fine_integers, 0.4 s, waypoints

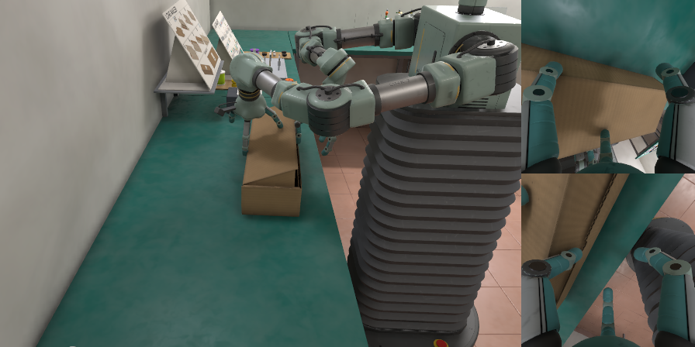R 384 8 898, 17 0 -99, -99 0 -17, 85, tips 0 -50 147, 43 25 146, -44 25 147. L 578 -7 920, -2 -39 -92, 79 -58 22, 142, tips 0 81 146, 70 -38 147, -75 -50 143. Base. Camera 517 1128 1436, 2 -86 -50, -100 -4 2
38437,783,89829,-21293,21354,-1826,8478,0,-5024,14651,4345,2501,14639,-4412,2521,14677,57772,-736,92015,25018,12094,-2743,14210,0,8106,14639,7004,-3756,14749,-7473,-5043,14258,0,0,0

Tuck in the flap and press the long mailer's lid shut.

38957,898,90045,-21241,21331,-1826,9261,0,-6234,14579,4346,2499,14659,-4382,2512,14678,57534,-995,91211,25201,12379,-2225,13613,0,8095,14644,6788,-4665,14598,-5870,-4077,14982,13,1,0
